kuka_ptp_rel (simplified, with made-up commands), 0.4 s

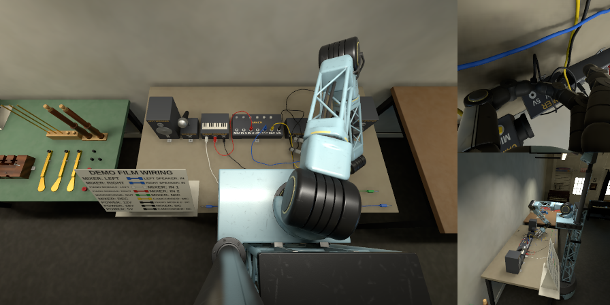R joints 16 91 -35 118 121 88 131, 443 -234 30, 56 41 -72, -1 87 49, 5, tips 0 -15 158, 30 94 176, 0 13 160, -30 95 176. Torso joints 779. Base. Head 0 69. Camera -4 203 1104, 36 0 -93, 0 -100 0

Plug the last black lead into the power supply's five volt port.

PTP_REL {A1 0.13, A2 0.17, A3 0.11, A4 -0.35, A5 -0.13, A6 0.04, A7 0.11}
GRIP(0.0)
SET_thumb({thumb_x 0.0, thumb_y -9.7, thumb_z 7.3})
SET_index({index_x 0.0, index_y -4.5, index_z 1.1})
SET_middle({middle_x 0.0, middle_y 14.2, middle_z 12.4})
SET_ring({ring_x 0.0, ring_y -5.0, ring_z 1.5})
